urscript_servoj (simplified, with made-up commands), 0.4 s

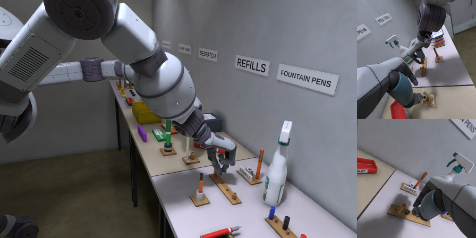R joints 9 133 -18 112 44 -28 114, 670 -621 78, 11 -7 -99, 82 -56 13, 0, tips 21 49 153, 25 68 155, 9 54 83. L joints 124 -7 -86 65 101 -59 -16, 705 -411 169, 1 0 -100, -6 100 0, 14, tips 21 -34 153, 23 -82 155, 9 -54 93. Torso joints 382. Camera 26 -1035 559, 66 66 -36, 72 -69 3
right: servoj([0.1538, 2.3281, -0.3073, 1.9540, 0.7599, -0.4804, 1.9828])
right: rq_move(255)
right: set_thumb([0.021, 0.049, 0.153])
right: set_index([0.025, 0.068, 0.155])
right: set_middle([0.009, 0.054, 0.083])
left: servoj([2.1715, -0.1292, -1.4936, 1.1341, 1.7595, -1.0299, -0.2865])
left: rq_move(225)
left: set_thumb([0.021, -0.034, 0.153])
left: set_index([0.023, -0.082, 0.155])
left: set_middle([0.009, -0.054, 0.093])
set_torso([0.382])

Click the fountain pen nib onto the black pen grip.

right: servoj([0.3341, 2.3356, -0.4650, 1.9814, 0.7221, -0.2347, 1.7680])
right: set_thumb([0.022, 0.059, 0.150])
right: set_index([0.026, 0.057, 0.151])
right: set_middle([0.009, 0.055, 0.079])
left: servoj([2.1708, -0.1265, -1.4933, 1.1365, 1.7594, -1.0287, -0.2870])
left: set_thumb([0.022, -0.034, 0.153])
left: set_middle([0.009, -0.055, 0.093])
